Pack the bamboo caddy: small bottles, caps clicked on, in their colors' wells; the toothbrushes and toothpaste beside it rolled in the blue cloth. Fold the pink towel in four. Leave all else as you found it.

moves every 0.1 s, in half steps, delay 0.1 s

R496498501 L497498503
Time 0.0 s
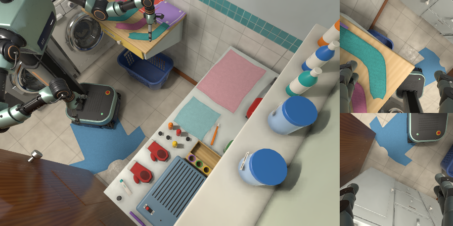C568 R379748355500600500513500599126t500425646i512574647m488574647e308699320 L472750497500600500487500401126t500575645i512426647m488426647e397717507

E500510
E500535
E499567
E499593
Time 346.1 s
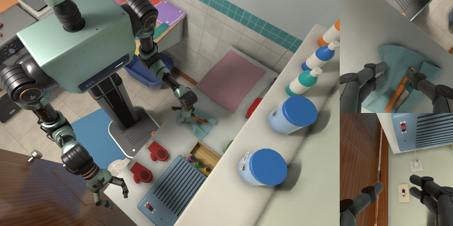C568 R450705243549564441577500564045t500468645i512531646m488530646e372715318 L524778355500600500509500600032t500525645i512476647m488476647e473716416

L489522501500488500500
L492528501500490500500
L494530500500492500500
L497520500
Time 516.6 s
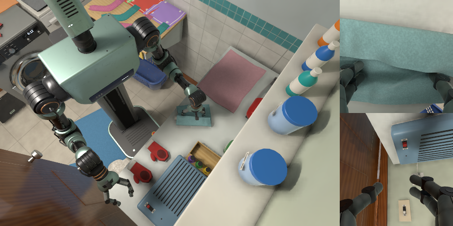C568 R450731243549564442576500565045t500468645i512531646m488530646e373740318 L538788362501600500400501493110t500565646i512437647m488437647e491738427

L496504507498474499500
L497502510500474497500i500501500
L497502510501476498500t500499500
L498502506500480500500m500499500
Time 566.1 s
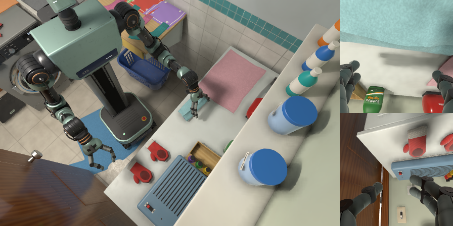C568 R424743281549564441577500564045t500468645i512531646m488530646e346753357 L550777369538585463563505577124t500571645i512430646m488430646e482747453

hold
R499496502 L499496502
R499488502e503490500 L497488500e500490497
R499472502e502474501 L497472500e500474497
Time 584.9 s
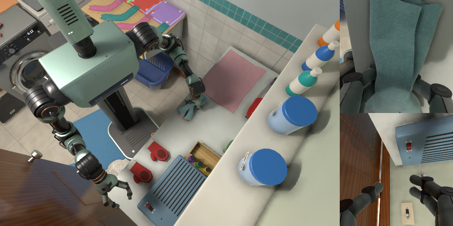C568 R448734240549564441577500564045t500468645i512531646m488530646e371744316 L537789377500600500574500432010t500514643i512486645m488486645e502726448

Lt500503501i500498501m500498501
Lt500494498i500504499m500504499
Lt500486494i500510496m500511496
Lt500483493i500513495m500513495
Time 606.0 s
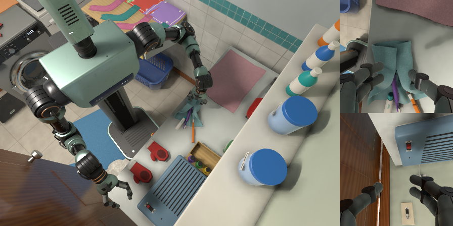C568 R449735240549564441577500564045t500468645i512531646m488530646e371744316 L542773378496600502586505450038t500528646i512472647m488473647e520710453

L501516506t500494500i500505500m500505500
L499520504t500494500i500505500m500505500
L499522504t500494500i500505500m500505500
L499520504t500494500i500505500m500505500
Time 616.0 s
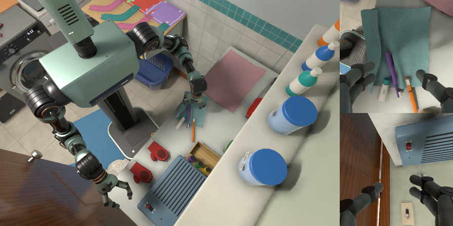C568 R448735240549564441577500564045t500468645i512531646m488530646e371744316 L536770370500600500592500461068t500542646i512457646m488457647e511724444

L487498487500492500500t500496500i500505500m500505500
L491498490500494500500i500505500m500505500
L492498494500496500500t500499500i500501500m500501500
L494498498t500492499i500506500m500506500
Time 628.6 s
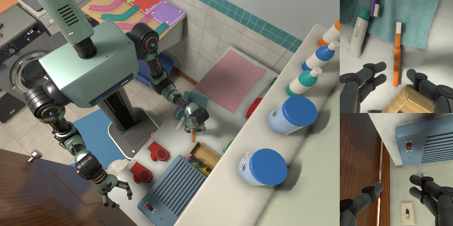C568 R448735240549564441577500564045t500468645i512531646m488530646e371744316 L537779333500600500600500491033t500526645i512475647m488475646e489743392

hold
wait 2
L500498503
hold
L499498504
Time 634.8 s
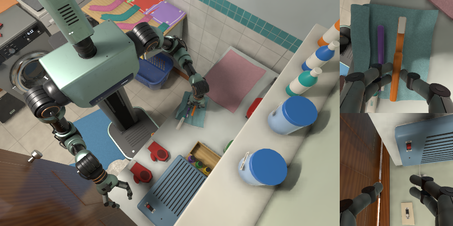C568 R449735240549564441577500564045t500468645i512531646m488530646e371744316 L540779371500600500596500470010t500513644i512487646m488486646e508726444

L499500502
L499506502
L497510500
L497510500
L497510500500502500500
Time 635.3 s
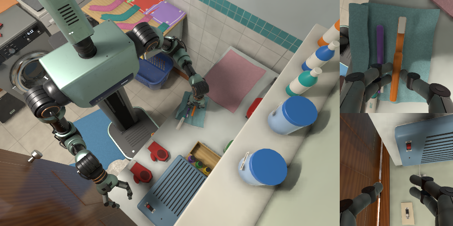C568 R449735240549564441577500564045t500468645i512531646m488530646e371744316 L540781371500600500596500470010t500513644i512487646m488486646e507727444

L499510502
L499508502
L497508500
L497510500
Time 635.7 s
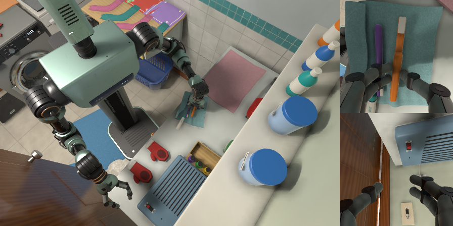C568 R449735240549564441577500564045t500468645i512531646m488530646e371744316 L540783371500600500595500469010t500513644i512487646m488486646e506728443

L498510499
L500510500
L499510502500500500500
L497510503
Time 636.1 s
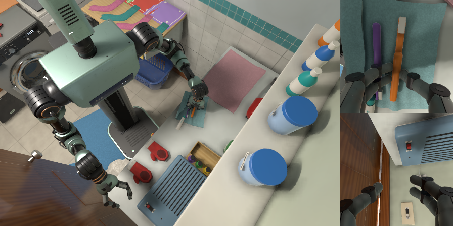C568 R448735240549564441577500564045t500468645i512531646m488530646e371744316 L541786371500600500595500469010t500513644i512487646m488486646e504730442

L497508500
L497504500
L499500502
L499500502
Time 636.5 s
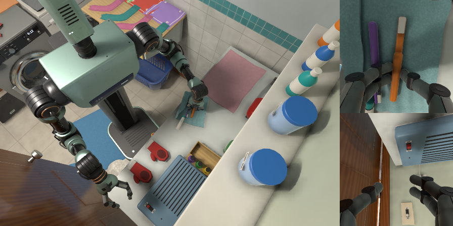C568 R448735240549564441577500564045t500468645i512531646m488530646e371744316 L540787371500600500595500469010t500513644i512487646m488486646e502731441

hold
hold
Lm500505498
Lt500497499i500503499m500503499
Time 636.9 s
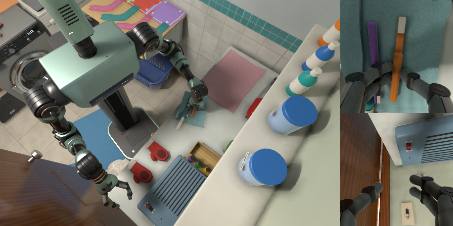C568 R448735240549564441577500564045t500468645i512531646m488530646e371744316 L540788371500600500595500469010t500513644i512487646m488486646e502731441

Lt500503500i500497500m500498500
L500496500t500507501i500494501m500495501
L500494500t500507501i500493501m500494501
hold
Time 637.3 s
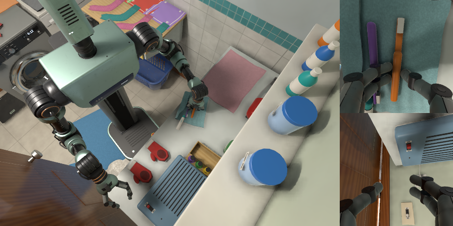C568 R448735240549564441577500564045t500468645i512531646m488530646e371744316 L541787371500600500595500469017t500518645i512484646m488483646e502731441

Li500498500m500498500
hold
hold
L500476500i500499500m500499500
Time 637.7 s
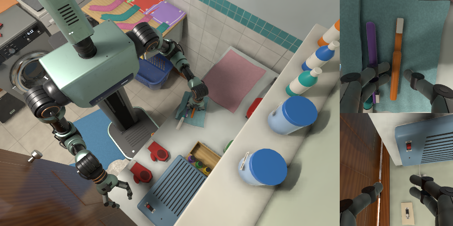C568 R448735240549564441577500564045t500468645i512531646m488530646e371744316 L541787371500600500595500469023t500521645i512481647m488481646e503731441

L500456497t500502500i500498500m500497500
L492452488497504497500
L480460478495510493500t500503500i500496500m500496500
L459470455492514491500i500497500
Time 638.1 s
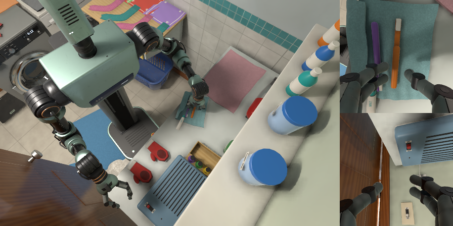C568 R449735240549564441577500564045t500468645i512531646m488530646e371744316 L540779369501600499595498467026t500523645i512479647m488479646e506729442

L442478436492514491500t500503500i500496500m500497500
L435488431495514491500t500503500i500497500m500497500
L439496436496512492500t500503500i500497500m500497500
L441506446498508496500t500503500i500497500m500497500
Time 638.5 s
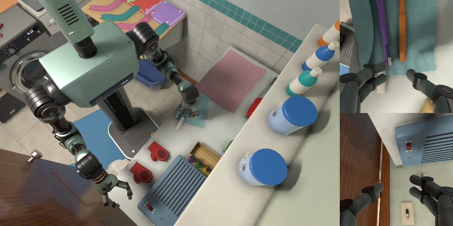C568 R448735240549564441577500564045t500468645i512531646m488530646e371744316 L529776356508599493590490458033t500526645i512475647m488475647e489741428

L446510458500506497500t500503500i500497500m500497500
L458512473
L469512482498504499500
L482508490
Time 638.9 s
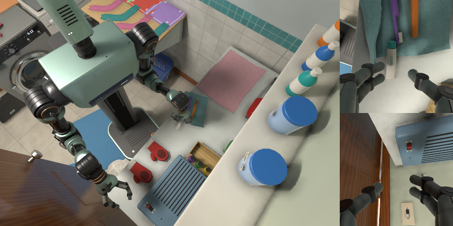C568 R448735240549564441577500564045t500468645i512531646m488530646e371744316 L518778348509599492588489455039t500529645i512472647m488472647e465745409

L494502498
hold
hold
hold
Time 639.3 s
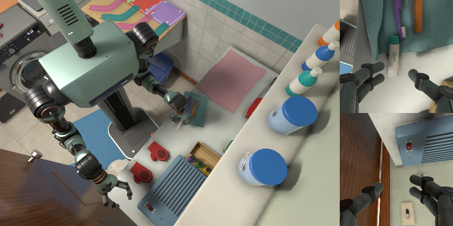C568 R448735240549564441577500564045t500468645i512531646m488530646e371744316 L517779347509599492588488454040t500529645i512472647m488472647e460745407

L499502502502500501500
L500508503t500499500i500501500m500501500
L502510501503500503500
L502510501503500503500
L500510500503500503500
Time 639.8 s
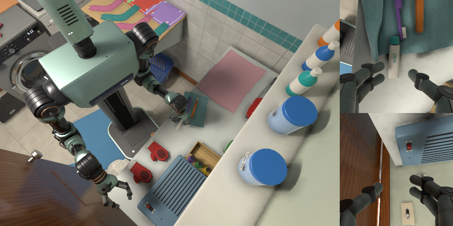C568 R448735240549564441577500564045t500468645i512531646m488530646e371744316 L517780347508599493588490453039t500529645i512472647m488472647e461745406

L499510502503500503500t500499500i500501500m500501500
L499510502502500504500
L499510502502500504500
L500510503503500503500t500499500i500501500m500501500
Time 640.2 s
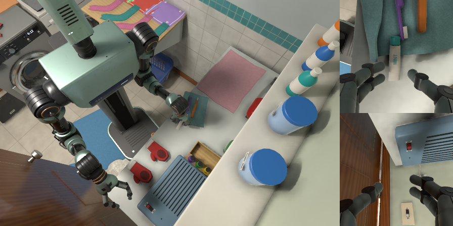C568 R448735240549564441577500564045t500468645i512531646m488530646e371744316 L517783346506600496588493453037t500528645i512473647m488473647e462745406

L500510503503500503500
L499510502
L499510502502498504500
L499510502
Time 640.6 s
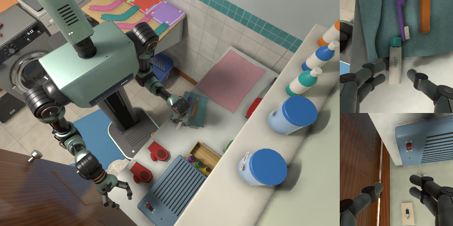C568 R448735240549564441577500564045t500468645i512531646m488530646e371744316 L517785347504600497588496453036t500527645i512474647m488474647e463745406

L502510501503500503500
L499510502
L499508502503500503500
L499506502
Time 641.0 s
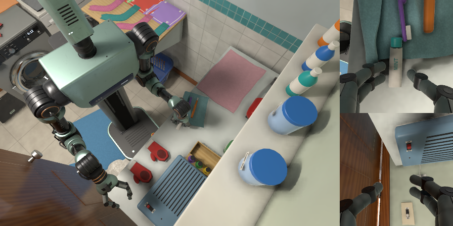C568 R448735240549564441577500564045t500468645i512531646m488530646e371744316 L517788347501600500589499454036t500527645i512474647m488474647e465745405

hold
hold
hold
Lt500495500i500505500m500505500
hold
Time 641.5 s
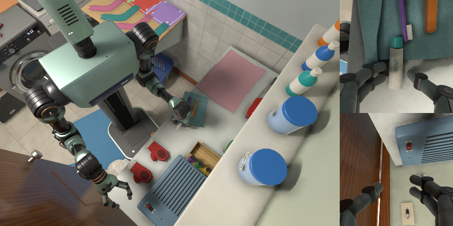C568 R448735240549564441577500564045t500468645i512531646m488530646e371744316 L517789347500600500589500454036t500527645i512474647m488474647e465745405

Li500505500m500505500
Lt500497499i500503499m500503499
Lt500499500i500501500m500501500
hold
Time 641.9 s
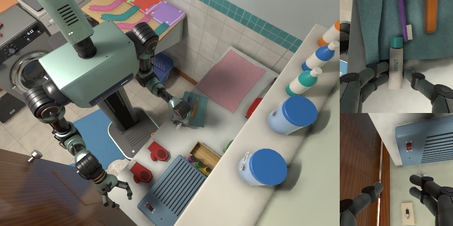C568 R448735240549564441577500564045t500468645i512531646m488530646e371744316 L517789347500600500589500454025t500522645i512479646m488479646e465745405

Lt500496500i500504500m500504500
Lt500496500
Lt500496500i500505500m500505500
Lt500499500i500501500m500500501
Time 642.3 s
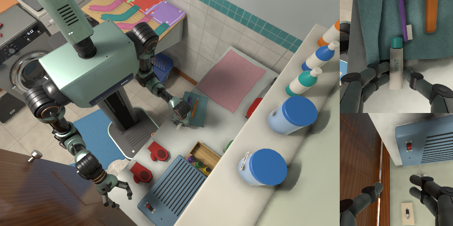C568 R448735240549564441577500564045t500468645i512531646m488530646e371744316 L517789347500600500589500454021t500519645i512482647m488482646e465745405

Lt500496499i500503499m500503499
Lt500492497i500506498m500506498
Lt500490496i500508497m500507497
Li500507498m500507498
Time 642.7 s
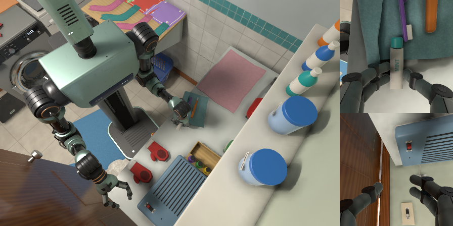C568 R448735240549564441577500564045t500468645i512531646m488530646e371744316 L517789347500600500589500454019t500519645i512482646m488482647e465745405

Lt500491497
hold
hold
hold
L501480496497502497500
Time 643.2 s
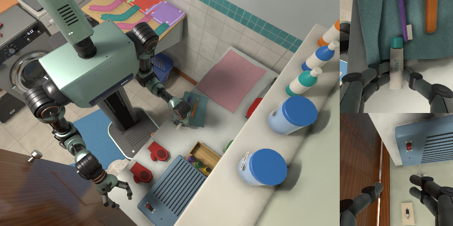C568 R448735240549564441577500564045t500468645i512531646m488530646e371744316 L517789347500600500589500454018t500518645i512483646m488483646e465745405

L504462493492502494500
L515456497492498494500
L532462511497494497500
L555468530498490499500
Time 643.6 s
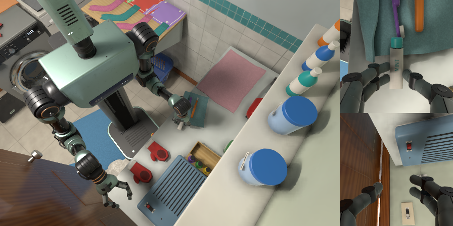C568 R448735240549564441577500564045t500468645i512531646m488530646e371744316 L520782346504600496589495454018t500518645i512483646m488482647e466746405

L572474547498490499500
L578484557499490502500
L572494557500490503500
L571506562502488504500
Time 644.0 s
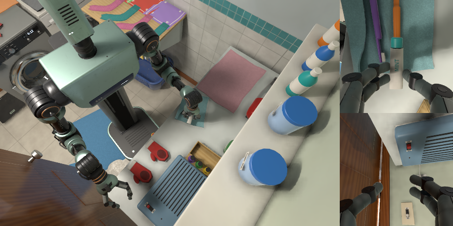C568 R449735240549564441577500564045t500468645i512531646m488530646e371744316 L535778355504600496592495461018t500518645i512483646m488483647e489743420

L567514561503488505500
L548522545505490507500
L528526526503494505500
L509530510
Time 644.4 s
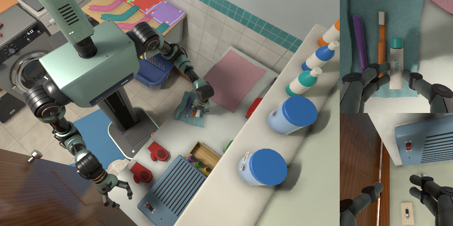C568 R449734240549564441577500564045t500468645i512531646m488530646e371744316 L547782366500600499595500469018t500518645i512483646m488483647e507732435

L502530504
L496518502
L496504502
hold
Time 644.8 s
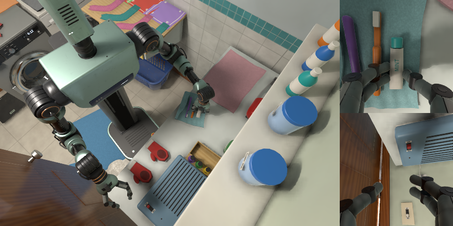C568 R448735240549564441577500564045t500468645i512531646m488530646e371744316 L548787367499600500595500469018t500518645i512483646m488483647e506732435

L499498502500498500500
hold
hold
hold
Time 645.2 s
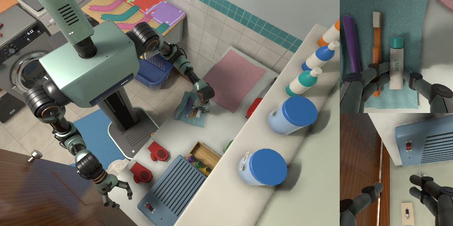C568 R449735240549564441577500564045t500468645i512531646m488530646e371744316 L548787367499600500595500470018t500518645i512483646m488483647e506732435

hold
hold
L499500502
L500502500
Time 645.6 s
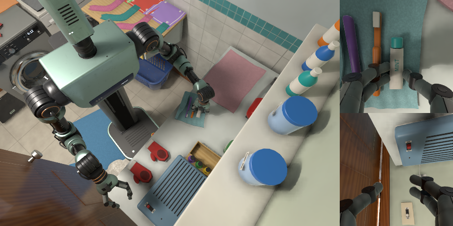C568 R449735240549564441577500564045t500468645i512531646m488530646e371744316 L548787367499600500595500470018t500518645i512483646m488483647e506732435

L497504500
L497502500
hold
hold
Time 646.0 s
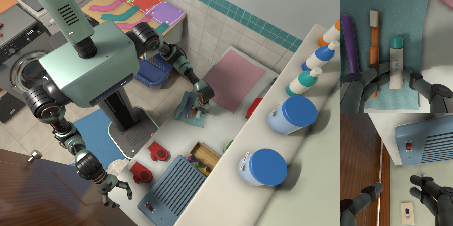C568 R448735240549564441577500564045t500468645i512531646m488530646e371744316 L548788367499600500595501470018t500518645i512483646m488483647e506733434

hold
Lt500494498i500505499m500505499
Lt500499499i500501499m500501499
Lt500502500i500498500m500498500
Lt500503500i500497500m500498500
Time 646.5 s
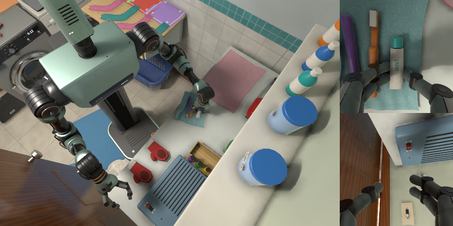C568 R448735240549564441577500564045t500468645i512531646m488530646e371744316 L548788367499600500595500470020t500519645i512482647m488482647e506733434

Lm500498500
Lt500504500i500496500m500496500
hold
L500496500
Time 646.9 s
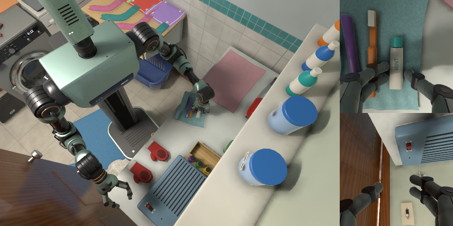C568 R448735240549564441577500564045t500468645i512531646m488530646e371744316 L548788367499600500595500470026t500523645i512479647m488479647e506733434

hold
hold
hold
L499482502t500502500i500498500m500498500
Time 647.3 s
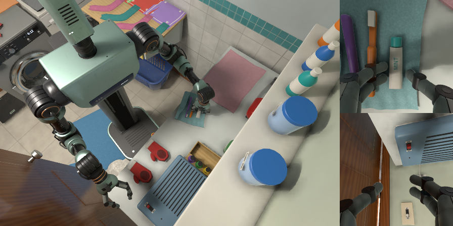C568 R448735240549564441577500564045t500468645i512531646m488530646e371744316 L548787367499600500595500470030t500524645i512477647m488477647e506733434

L499468502t500504500i500495500m500495500
L497462500501500498500t500505500i500495500m500495500
L497464500
L496470502t500506500i500494500m500494500
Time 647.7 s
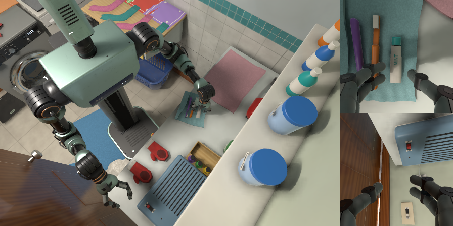C568 R449735240549564441577500564045t500468645i512531646m488530646e371744316 L548781367500600500595500470038t500528645i512473647m488473647e508731435

L495478503t500504500i500496500m500496500
L491482508t500507500i500493500m500493500
L488484511t500503500i500496500m500496500
L487486513t500508500i500492500m500492500
